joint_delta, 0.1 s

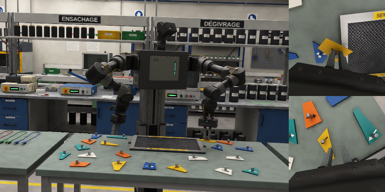R joints 82 42 -135 137 -69 -34 139, 251 -359 69, -9 -21 -97, -70 70 -8, 28. L joints 82 24 -112 102 -67 -13 -51, 467 182 72, 0 0 -100, -61 -79 0, 13. Torso joints 890. Base. Camera 2172 -731 581, -95 28 -14, 28 96 4

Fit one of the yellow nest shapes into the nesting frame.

R441667540533517458522500 L475488514597461450767488 B500500500
